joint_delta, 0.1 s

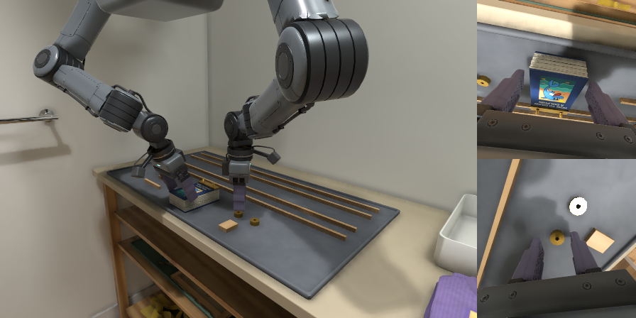R joints -19 38 -50 114 -22 -72 -50, 125 -142 46, 0 0 -100, -76 -65 0, 42. L joints -36 11 -71 97 68 -34 5, 44 11 56, 39 -1 -92, 2 100 0, 94. Torso joints 622. Base. Camera -378 -634 372, 68 68 -28, 71 -71 1

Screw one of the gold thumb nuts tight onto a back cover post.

R524501462469531522496496 L508496511464467504537500 B500500500
